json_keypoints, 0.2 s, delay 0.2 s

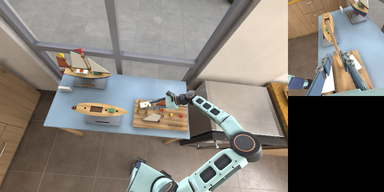R 457 264 210, -30 71 -64, 92 39 0, 31. Base. Camera 102 232 1076, 41 12 -91, 45 -89 8
{"arm": {"points": [492.5, 179.2, 286.9, 433.5, 254.2, 209.8, 480.1, 273.8, 209.8]}, "base": [0.0, 0.0, 0.000]}

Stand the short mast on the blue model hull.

{"arm": {"points": [486.8, 189.4, 256.5, 429.1, 265.3, 179.4, 475.9, 284.2, 179.5]}, "base": [0.1, -0.2, 0.000]}
